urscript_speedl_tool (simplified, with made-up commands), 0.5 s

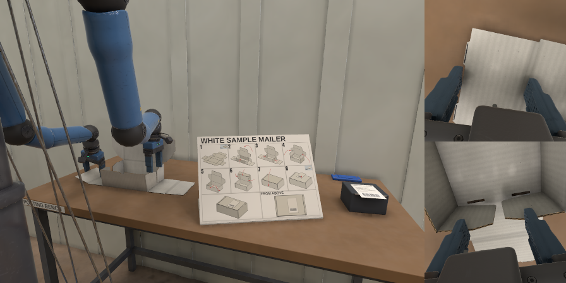R -261 356 1062, -1 100 -1, 30 1 96, 72. L -593 418 1181, -15 94 31, 95 23 -24, 81. Base. Camera 1296, 0 22 98, 100 1 0

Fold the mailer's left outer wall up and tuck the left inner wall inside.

right: speedl(in_tool([0.000, 0.000, 0.000, 0.00, 0.00, 0.00]), a=5)
right: rq_move(60)
left: speedl(in_tool([0.010, 0.006, -0.063, -0.54, -0.02, 0.01]), a=5)
left: rq_move(38)
set_base([0.000, 0.000, 0.000])
